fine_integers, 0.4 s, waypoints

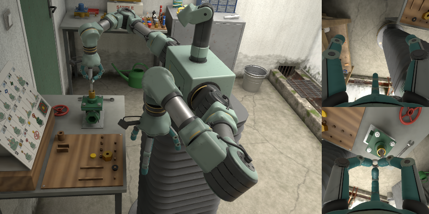R 393 -351 246, 0 1 -100, -19 -98 -1, 15, tips 0 -16 133, 13 7 133, -14 8 132. L 278 298 366, 0 0 -100, 50 -87 0, 142, tips 0 82 147, 71 -41 147, -71 -41 147. Base. Camera 487 890 967, -29 -77 -57, -95 29 9
39267,-35103,24603,-31182,3048,-23,1536,0,-1592,13278,1325,711,13255,-1409,776,13238,27771,29763,36609,30364,8056,2,14210,0,8200,14657,7109,-4105,14653,-7109,-4104,14653,0,0,0

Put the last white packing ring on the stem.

39534,-37570,23803,-31254,3027,-20,96,0,-1094,12978,826,308,12853,-909,273,12838,27822,29747,36600,30364,8054,-5,14210,0,8202,14656,7109,-4105,14653,-7109,-4104,14653,5,-2,-1
